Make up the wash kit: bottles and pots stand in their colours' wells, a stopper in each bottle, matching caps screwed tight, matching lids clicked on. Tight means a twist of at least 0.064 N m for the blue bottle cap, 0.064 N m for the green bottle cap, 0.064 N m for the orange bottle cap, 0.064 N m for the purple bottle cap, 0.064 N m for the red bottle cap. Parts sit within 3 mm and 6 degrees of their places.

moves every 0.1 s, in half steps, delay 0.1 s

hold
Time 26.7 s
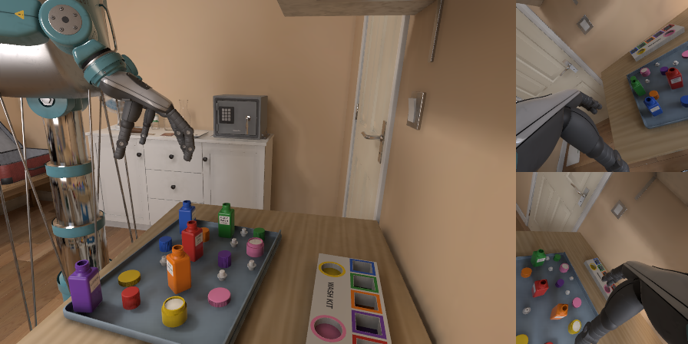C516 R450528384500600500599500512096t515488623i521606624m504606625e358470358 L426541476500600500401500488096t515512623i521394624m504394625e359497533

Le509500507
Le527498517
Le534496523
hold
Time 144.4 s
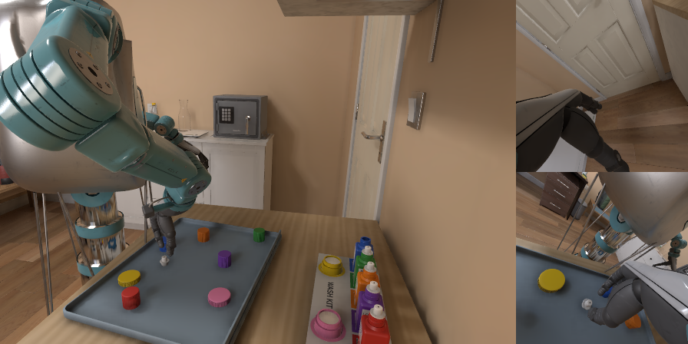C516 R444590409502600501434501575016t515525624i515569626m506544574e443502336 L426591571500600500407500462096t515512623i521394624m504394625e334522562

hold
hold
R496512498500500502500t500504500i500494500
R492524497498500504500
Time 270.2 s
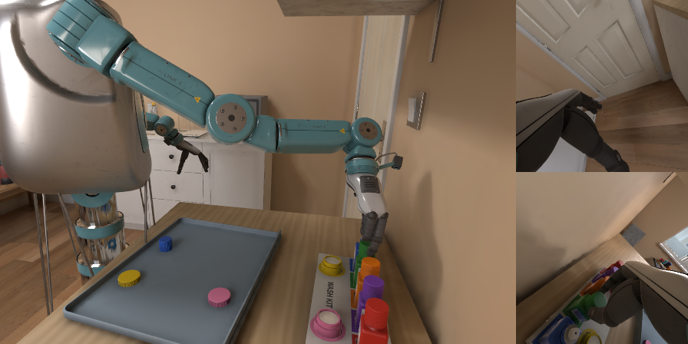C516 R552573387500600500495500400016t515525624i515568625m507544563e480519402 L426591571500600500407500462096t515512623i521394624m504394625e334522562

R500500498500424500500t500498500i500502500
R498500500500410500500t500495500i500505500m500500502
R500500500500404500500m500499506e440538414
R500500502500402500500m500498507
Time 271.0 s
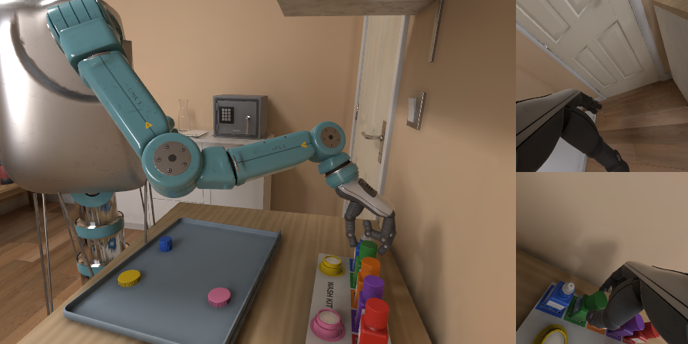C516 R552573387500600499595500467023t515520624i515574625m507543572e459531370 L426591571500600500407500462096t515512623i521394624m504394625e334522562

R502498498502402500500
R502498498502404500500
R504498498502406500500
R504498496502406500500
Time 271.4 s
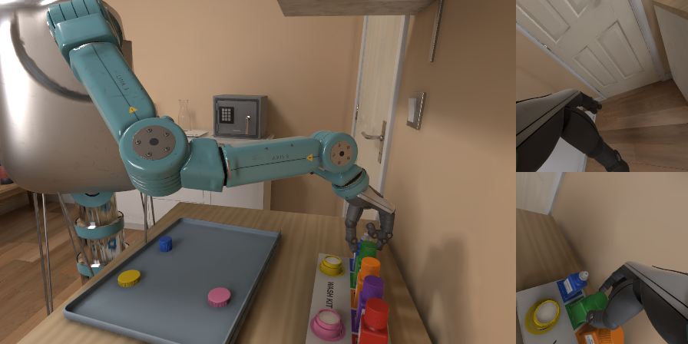C516 R551574387499600499593501537024t515520624i515574625m507543574e461522361 L426591571500600500407500462096t515512623i521394624m504394625e334522562

R504498496502406500500
R502498500502414500500
R502498502502428498500
R500498502500452498500
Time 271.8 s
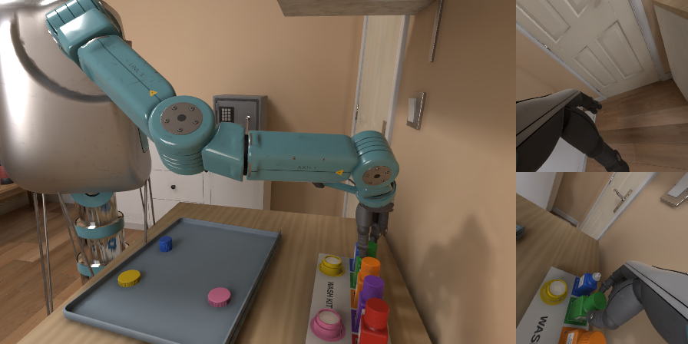C516 R552573387499600500552500585024t515520624i515574625m507543574e474514370 L426591571500600500407500462096t515512623i521394624m504394625e334522562

hold
hold
R500500500500500502500
R500500500
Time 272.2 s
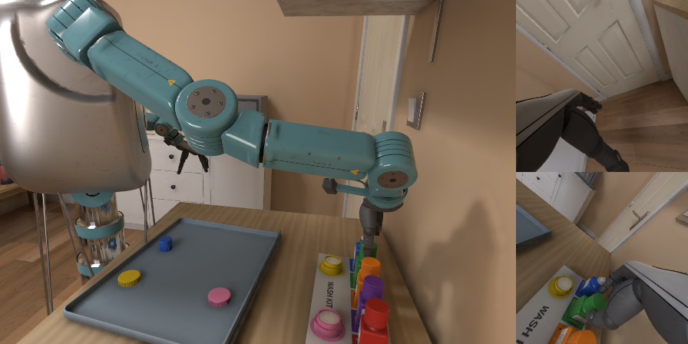C516 R552573387500600500539500592024t515520624i515574625m507543574e477511373 L426591571500600500407500462096t515512623i521394624m504394625e334522562

hold
hold
R500500500500502500500t500506500i500494500
R500500500500504500500t500512500i500488500
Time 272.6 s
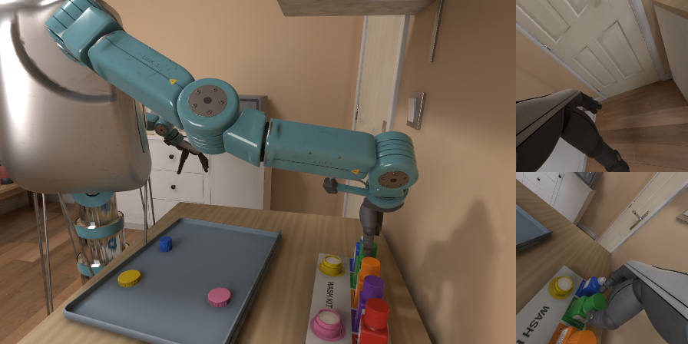C516 R552573387500600500539500592024t515520624i515574625m507543574e478511373 L426591571500600500407500462096t515512623i521394624m504394625e334522562

R500500500500512500500t500512500i501488500
R500500498500522500500t500502499i500498499
R500502498498544500500t501508497i502492497m500500498
R500502498498570500500t502515495i502486495m500500497
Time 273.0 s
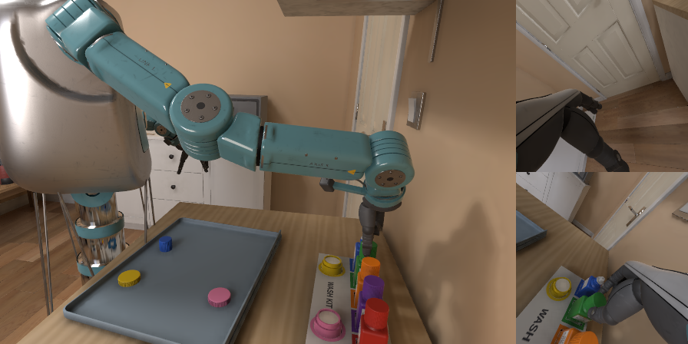C516 R552573387499600500551501586015t515526625i515568626m507544574e472516368 L426591571500600500407500462096t515512623i521394624m504394625e334522562

R498500502500586498500t502517495i502484495m500500497
R500500504502592498500t502518495i502483495m500500497e442542476
R500500504502594498500m500500497
R500500502502598500500m500500497e474544524
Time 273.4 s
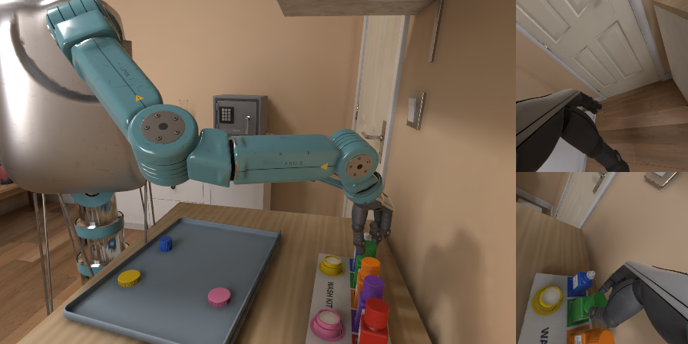C516 R552573387500600499591501541013t515527624i516566625m507544570e460524362 L426591571500600500407500462096t515512623i521394624m504394625e334522562

R500500500500598500500m500500497
R502500500500600500500
R502500500500600500500m500500497
R502500500500600500500
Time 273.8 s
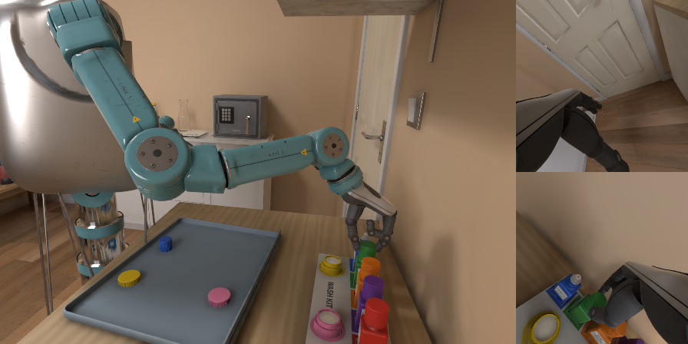C516 R552573387500600500596500471013t515527624i516566625m507544567e460532373 L426591571500600500407500462096t515512623i521394624m504394625e334522562

R500500500498598500500m500500497
R500500502498598502500
R500500504500598502500
R500500504500598502500t503517495m500501499
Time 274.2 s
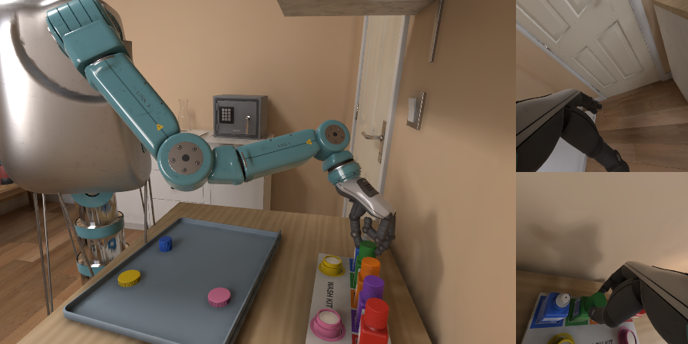C516 R552573387501600501553500415013t515527624i516566625m507544564e469531391 L426591571500600500407500462096t515512623i521394624m504394625e334522562

R500500504498592502500
R500500502498578502500
R498498502500558502500
R498498502500532502500
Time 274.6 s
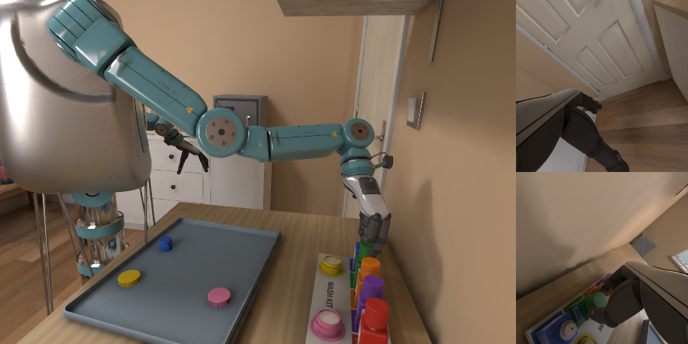C516 R552574387500600500495500400014t515527624i516566625m507545563e482516404 L426591571500600500407500462096t515512623i521394624m504394625e334522562

hold
hold
hold
R500500502500496500500t502511497i501489497
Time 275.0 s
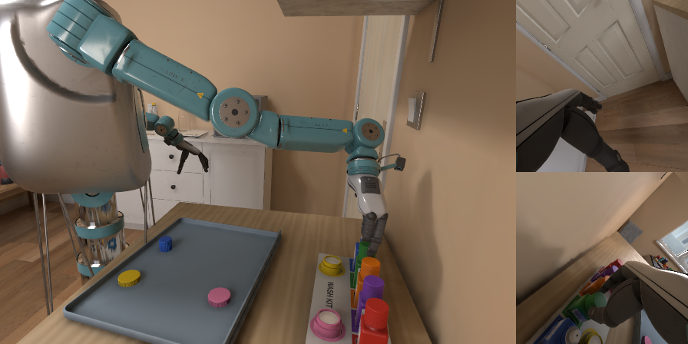C516 R552574387500600500486500401014t515527624i516566625m507545563e484513406 L426591571500600500407500462096t515512623i521394624m504394625e334522562

R500500502500492500500t500503500i500497500
R500500500500484500500t500499500i500501500
R500500498502472500500t500499500i501501500
R500500500502448500500t500498500i500502500
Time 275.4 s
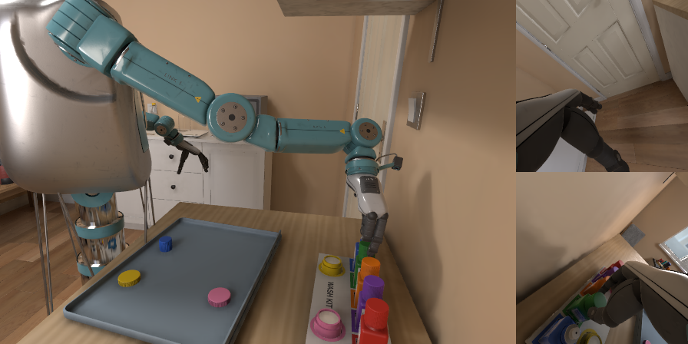C516 R552573387500600500495500400016t515525624i515568625m507545563e480519403 L426591571500600500407500462096t515512623i521394624m504394625e334522562

R500500500500424500500t500498500i500502500e440572438
R498500500500410500500t500496500i500504500
R500500500500404500500i500503500m500500501
R502500500500400498500m500499505
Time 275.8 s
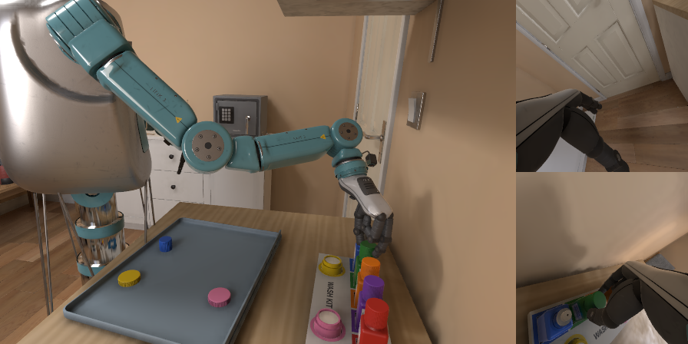C516 R552574387499600500549500413021t515522624i516571625m507545563e467532389 L426591571500600500407500462096t515512623i521394624m504394625e334522562

R500500500502400500500i500501500m500498507
R500498500502402500500t500499500m500499507e462490412
R502498498502402500500i500501500m500500506
R502500498502400500500
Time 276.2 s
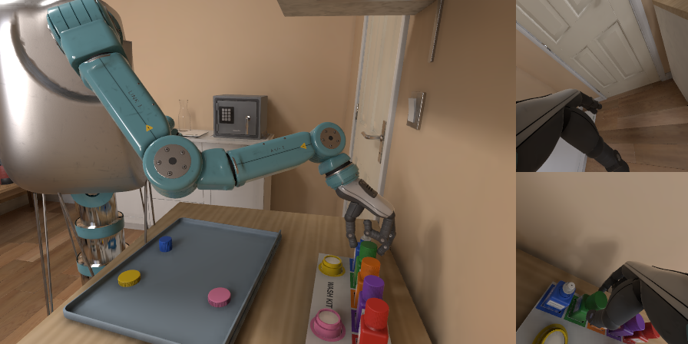C516 R552574387499600499594500467023t515521624i516573625m507543570e459531371 L426591571500600500407500462096t515512623i521394624m504394625e334522562

R502500498502400500500m499500503
R502498498502404500500
R502496498504406500500m500500501
R502498498504406500500
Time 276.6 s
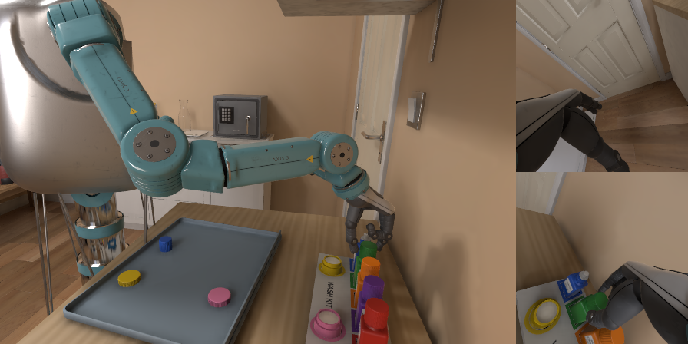C516 R552574387499600499593501538023t515520624i516573625m506543574e461523362 L426591571500600500407500462096t515512623i521394624m504394625e334522562

R504498496502406500500
R504498498500416498500
R502498502502430498500
R500498502500452500500
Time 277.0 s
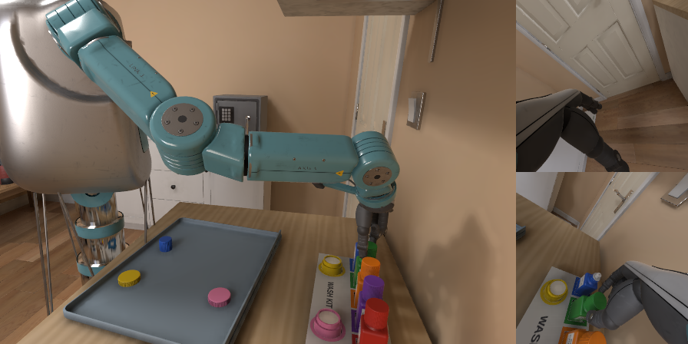C516 R552574387500600500552500585023t515520624i516573625m506543574e474514370 L426591571500600500407500462096t515512623i521394624m504394625e334522562

R500498502500478500500
hold
R498502498
hold
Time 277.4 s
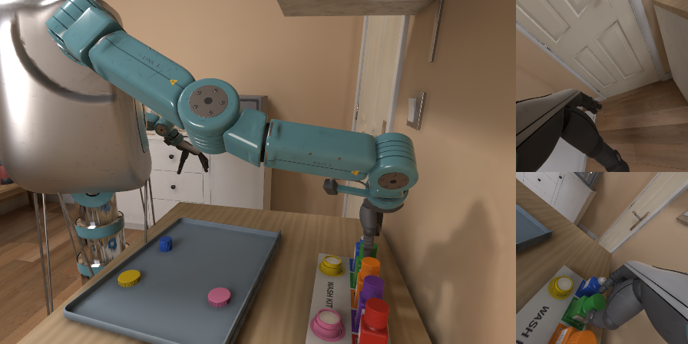C516 R552573387500600500538500592023t515520624i516573625m506543574e478511374 L426591571500600500407500462096t515512623i521394624m504394625e334522562

hold
R500500500500502500500t500506500i500494500
R500500500500504500500t500511500i500489500
R500500500500512500500t500511500i500488500
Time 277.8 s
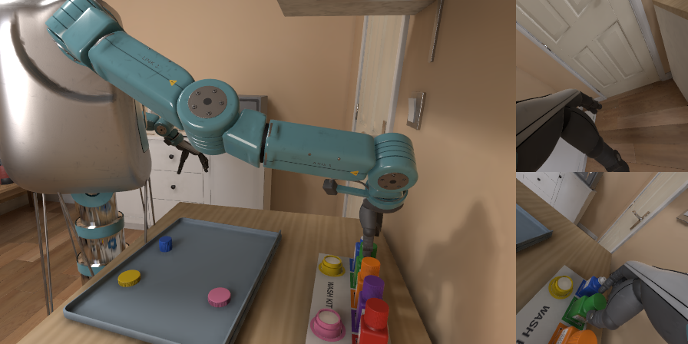C516 R552573387500600500539500592019t516523624i516571625m506543574e477512373 L426591571500600500407500462096t515512623i521394624m504394625e334522562

R500500500498522500500t500501500i500498500
R500502498498544500500t501507498i501493497m500500498
R500502498500570500500t501515495i502486495m500500497
R500500500502586500500t502518495i502484495m500500497
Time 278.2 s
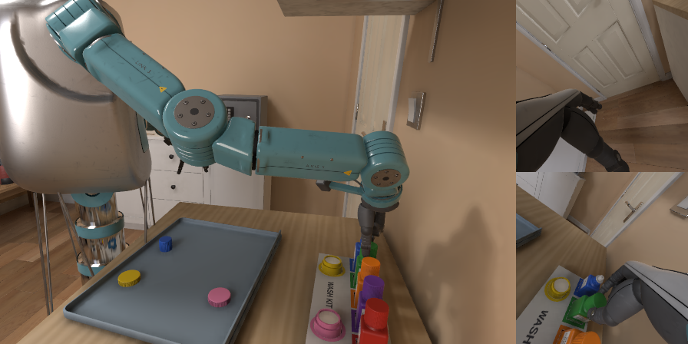C516 R552574387500600499560501580014t515526624i516567625m507543573e468519365 L426591571500600500407500462096t515512623i521394624m504394625e334522562

R500500502502592500500t502519495i502483495m500500497e445532469
R500500502502594498500t502518495m500500497
R500500502500596498500m500500497
R500500500500598500500m500500497
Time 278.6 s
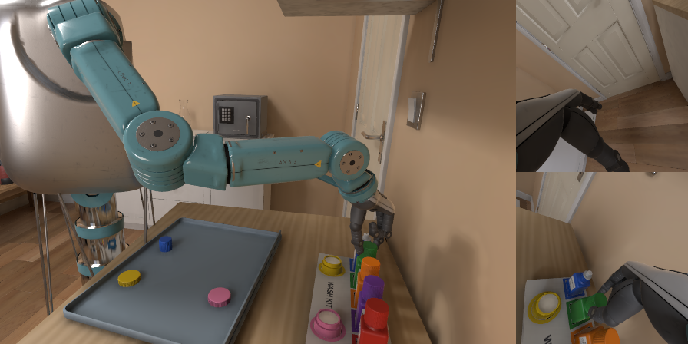C516 R552574387500600500597500525013t515527624i515566625m507543569e459525362 L426591571500600500407500462096t515512623i521394624m504394625e334522562

R502500500500600500500
R502500500500600500500m500500497
R500500500500600500500
R500500500500600500500m500500497
